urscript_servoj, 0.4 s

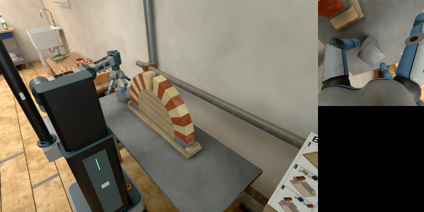R joints -30 118 81 9 -75 90 -35, 292 -411 126, 0 0 -100, 93 37 0, 88, tips 0 -53 158, 124 0 138, 0 53 157, -124 0 138. Torso joints 595. Base. Camera -980 95 821, 69 -47 -56, -60 -80 -7
servoj([-0.5221, 2.0635, 1.4160, 0.1567, -1.3062, 1.5665, -0.6171])
rq_move(116)
set_thumb([0.000, -0.053, 0.158])
set_index([0.124, 0.000, 0.138])
set_middle([0.000, 0.053, 0.157])
set_ring([-0.124, 0.000, 0.138])
set_torso([0.595])
set_base([0.000, 0.000, 0.0000])

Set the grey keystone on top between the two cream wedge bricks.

servoj([-0.5227, 2.0634, 1.4838, 0.0869, -1.3062, 1.5666, -0.6167])
rq_move(115)
set_thumb([0.000, -0.054, 0.157])
set_index([0.124, 0.000, 0.137])
set_middle([0.000, 0.054, 0.157])
set_ring([-0.123, 0.000, 0.138])
set_base([0.000, 0.000, -0.0002])
